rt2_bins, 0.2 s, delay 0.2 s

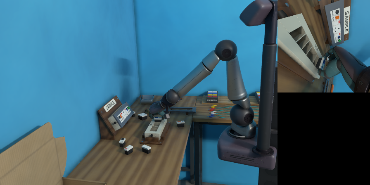R 526 27 870, 16 -59 -79, 97 25 0, 26, tips 15 19 124, 15 74 125, 6 45 63, -10 43 56, -22 42 51. Base. Camera -152 1365 1465, 49 -83 -28, -87 -49 -7

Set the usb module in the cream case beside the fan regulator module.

0 128 128 128 128 128 128 174 128 124 128 128 132 128 128 128 128 128 128 128 128 128 128 128 128 128
